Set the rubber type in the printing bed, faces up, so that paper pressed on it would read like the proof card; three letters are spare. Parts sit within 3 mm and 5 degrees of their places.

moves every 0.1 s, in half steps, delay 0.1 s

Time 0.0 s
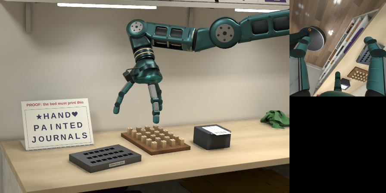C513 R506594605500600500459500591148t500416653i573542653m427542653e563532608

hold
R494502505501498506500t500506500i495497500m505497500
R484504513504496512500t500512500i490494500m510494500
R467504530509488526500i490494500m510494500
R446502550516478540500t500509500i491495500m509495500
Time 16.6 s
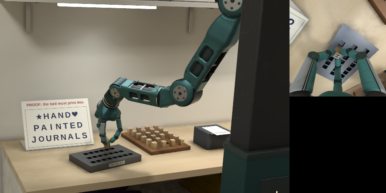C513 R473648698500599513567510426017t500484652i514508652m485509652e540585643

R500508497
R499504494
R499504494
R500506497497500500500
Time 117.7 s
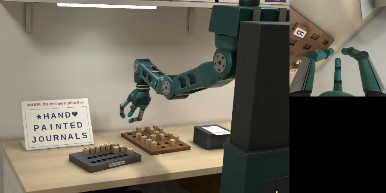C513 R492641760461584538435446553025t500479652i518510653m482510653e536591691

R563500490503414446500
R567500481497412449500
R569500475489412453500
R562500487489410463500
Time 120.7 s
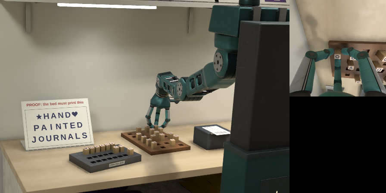C513 R522655778488599503498503400025t500479652i518510653m482510653e550593696

Rt500502500i497498500m503498500
R500498500t500505500i495497500m505497500
hold
Rt500501500i498499499m502499499
Rt500503498i494496496m506496496
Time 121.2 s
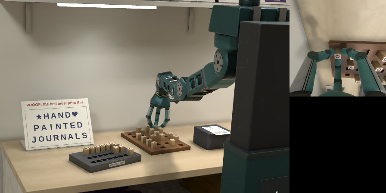C513 R522654778488599503498503400019t500482653i516509653m485509653e550593696

Rt500506497i491495495m508495495
Rt500506497i492495496
Rt500507497
Rt500505498i495497498m504497498
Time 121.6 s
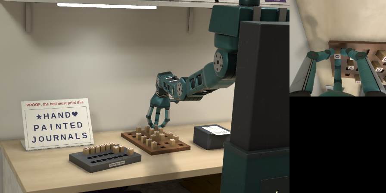C513 R522654778488599503498503400017t500482652i514508652m486508652e550593696

hold
hold
R500492500
R500482500
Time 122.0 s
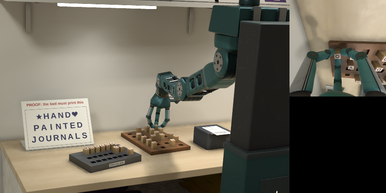C513 R522654778488599503498503400018t500482652i515508652m486508652e550593696

R500470500
R498458499
R495452489
R489456473501500498500
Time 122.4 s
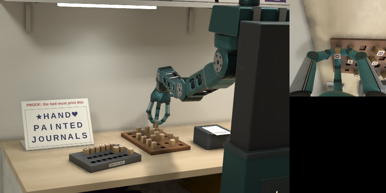C513 R522647778488599503498503400018t500482652i515508652m486508652e550594695

R481472443504498498500
R472486415504496498500t500507497i494495497m505496498
R465496390504496498500i493494496m506495497
R458498378505496496500i493494496m506495497
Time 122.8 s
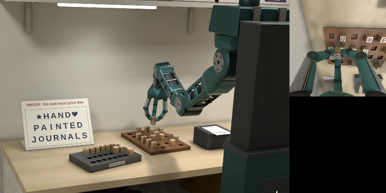C513 R518641764489599507500507400017t500482652i514508652m486508652e548606687

R456500371505496496500t500507497i493494496m506495497
R454498370505496496500i493494496m506495497
R456498371505496496500i493494497m506495497
R456500371505496496500i493494497m506495498
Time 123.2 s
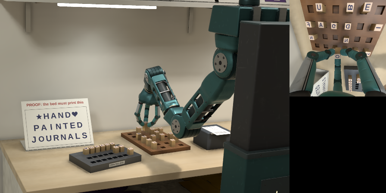C513 R509641737491599512503512401017t500482652i514508652m486508652e545622669

R456500371505496496500i493494497m506495498
R456500371505496496500i493494496m506495497
R456500371505496496500i493494496m506495497
R456500374505496496500i494494496m506495496
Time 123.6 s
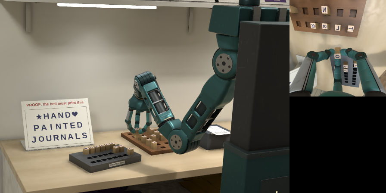C513 R500640710493598517506517402017t500482652i514508653m486508653e542630652

R460500387505496496500i494494496m506495497
R467500404503496495500i494494496m506495497
R477506435502498497500i494494496m505495497
R486512464i495494497m504496497
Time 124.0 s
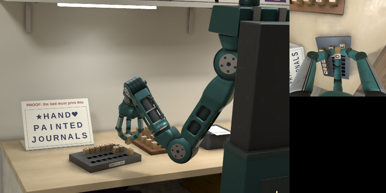C513 R492640687495598521509522403017t500482652i514508652m486508653e540633639

R495512487t500506498i496495498m503496498
R498508496i497495498m503496498
R500506500i496495497m503496498
R500504500t500506497i496495497m503496498
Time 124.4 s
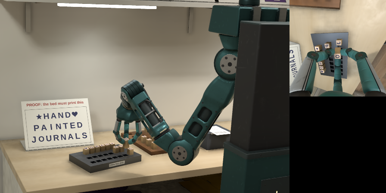C513 R491642684495598521509522403017t500482652i515508652m486508652e541634636

Ri496495497m503496498
Ri496495498m503496498
Ri496495498m503496498
Ri496495498m503496498
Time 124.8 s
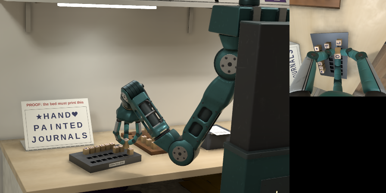C513 R491643684495598521509521403018t500482652i515508652m486508652e541634636

Ri496495498m503496499
Ri496495498m503496499
Ri496495497m503496498
R499506502497500500500i496495498m503496498
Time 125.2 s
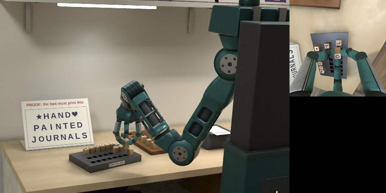C513 R491643684495598521509521403018t500482652i515508652m486508653e541634636

R499512502494500501500i496495498m503496498
R499518502i496495497m503496498
R499522502497500500500i496495497m503496498
R500522500i496495497m503496498
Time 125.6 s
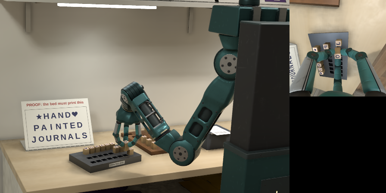C513 R491646685495598518509519402018t500482652i515508652m486508653e542634636

R500518500i496495498m503496498
R500514497i496495498m503496498
R498508496i496495498m503496498
R499504494i496495497m503496498
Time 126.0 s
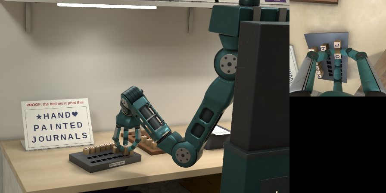C513 R491649684495598518509518402018t500482652i515509652m486508652e544635636

R501504496i496495497m502496498
R501506498497500500500i496495497m502496498
R500506503493500503500i496495498m503496498
R500504503i496495498m503496498
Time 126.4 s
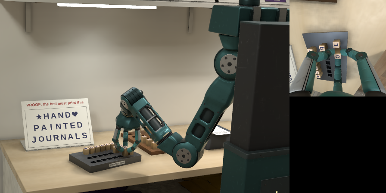C513 R491650684494598517509517402018t500482652i515508652m486508652e545635635

R500502500497500500500i496495498m503496498
Ri496495498m503496499
Ri496495498m503496499
Ri496495498m503496499
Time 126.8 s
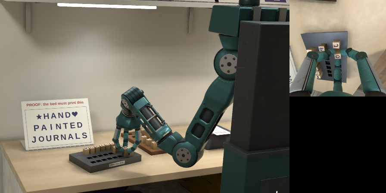C513 R491651684494599515508515402018t500482652i515509652m486508653e545635636

R499504504493500500500i496495498m503496498
R501508508484500501500i496495498m503496498
R500510510482500502500i496495498m503496498
R501510508483500503500i497496498m502496498
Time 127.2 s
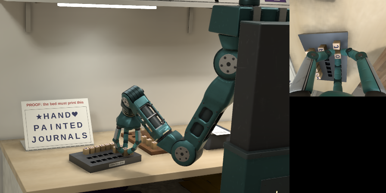C513 R491652685493599508508508401018t500482652i515509653m486508653e544635638

R501508506489500502500t500502499i499498499m501499499
Rt500499500i501500500m499500500
hold
Rt500498500i502501500m498501500
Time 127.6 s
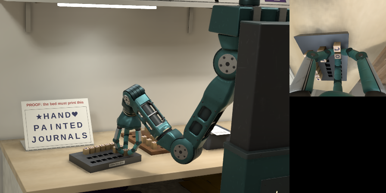C513 R491653685492600501508502400020t500481652i516509653m485509653e544634640

Rt500498500i502501500m498501500
Rt500497500i503502500m497502500
Ri503502500m496502500
Rt500499500
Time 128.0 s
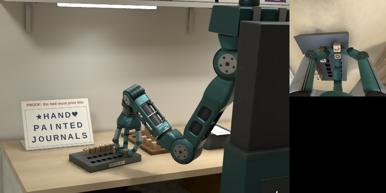C513 R491653685492600501508502400024t500479652i517510653m483510653e544634640

hold
hold
hold
R500494500
R500484500
